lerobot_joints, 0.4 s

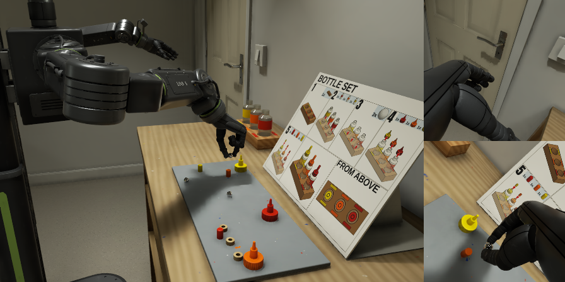R joints 95 92 -106 132 52 -59 57, 424 -351 78, 0 0 -100, 99 -10 0, 2, tips 13 28 104, 13 49 105, 5 37 57, -8 34 51, -18 33 46. L joints 108 90 -98 126 -124 50 -68, 522 330 254, 55 -57 -61, -72 -70 0, 81, tips 13 10 103, 18 -89 104, 3 -90 105, -11 -90 102, -24 -88 86. Torso joints 695. Base. Camera 3 -1088 406, 42 85 -33, 89 -45 0
{"right_j1.pos": 95.4, "right_j2.pos": 92.1, "right_j3.pos": -106.1, "right_j4.pos": 132.0, "right_j5.pos": 51.9, "right_j6.pos": -58.9, "right_j7.pos": 57.1, "right_grip.pos": 3, "right_thumb_x.pos": 12.7, "right_thumb_y.pos": 28.0, "right_thumb_z.pos": 104.1, "right_index_x.pos": 13.3, "right_index_y.pos": 49.4, "right_index_z.pos": 105.3, "right_middle_x.pos": 5.1, "right_middle_y.pos": 36.8, "right_middle_z.pos": 56.9, "right_ring_x.pos": -8.2, "right_ring_y.pos": 34.3, "right_ring_z.pos": 50.7, "right_little_x.pos": -17.8, "right_little_y.pos": 32.6, "right_little_z.pos": 46.3, "left_j1.pos": 107.7, "left_j2.pos": 89.6, "left_j3.pos": -97.9, "left_j4.pos": 125.8, "left_j5.pos": -124.4, "left_j6.pos": 49.8, "left_j7.pos": -67.9, "left_grip.pos": 100, "left_thumb_x.pos": 12.7, "left_thumb_y.pos": 10.4, "left_thumb_z.pos": 103.3, "left_index_x.pos": 17.7, "left_index_y.pos": -89.1, "left_index_z.pos": 104.2, "left_middle_x.pos": 3.3, "left_middle_y.pos": -89.6, "left_middle_z.pos": 105.2, "left_ring_x.pos": -10.5, "left_ring_y.pos": -90.1, "left_ring_z.pos": 102.1, "left_little_x.pos": -23.7, "left_little_y.pos": -87.9, "left_little_z.pos": 85.7, "t1.pos": 694.5, "forward.pos": 0.0, "left.pos": 0.0, "turn_left.pos": 0.0}

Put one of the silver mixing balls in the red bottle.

{"right_j1.pos": 102.5, "right_j2.pos": 72.2, "right_j3.pos": -108.1, "right_j4.pos": 120.2, "right_j5.pos": 59.5, "right_j6.pos": -59.1, "right_j7.pos": 56.5, "right_grip.pos": 0, "right_thumb_x.pos": 13.3, "right_thumb_y.pos": 33.3, "right_thumb_z.pos": 102.8, "right_index_x.pos": 14.2, "right_index_y.pos": 43.7, "right_index_z.pos": 103.5, "right_middle_x.pos": 5.1, "right_middle_y.pos": 36.7, "right_middle_z.pos": 56.4, "right_ring_x.pos": -8.3, "right_ring_y.pos": 34.6, "right_ring_z.pos": 50.5, "right_little_x.pos": -17.8, "right_little_y.pos": 33.6, "right_little_z.pos": 45.3, "left_j1.pos": 107.1, "left_j2.pos": 89.7, "left_j3.pos": -97.2, "left_j4.pos": 125.9, "left_j5.pos": -124.3, "left_j6.pos": 49.8, "left_j7.pos": -68.0, "left_grip.pos": 100, "left_thumb_x.pos": 12.6, "left_thumb_y.pos": 10.3, "left_thumb_z.pos": 103.3, "left_index_x.pos": 17.7, "left_index_y.pos": -89.0, "left_index_z.pos": 104.3, "left_middle_x.pos": 3.3, "left_middle_y.pos": -89.5, "left_middle_z.pos": 105.2, "left_ring_x.pos": -10.6, "left_ring_y.pos": -90.1, "left_ring_z.pos": 102.1, "left_little_x.pos": -23.7, "left_little_y.pos": -87.9, "left_little_z.pos": 85.7, "t1.pos": 694.3, "forward.pos": 0.0, "left.pos": -0.1, "turn_left.pos": 0.0}
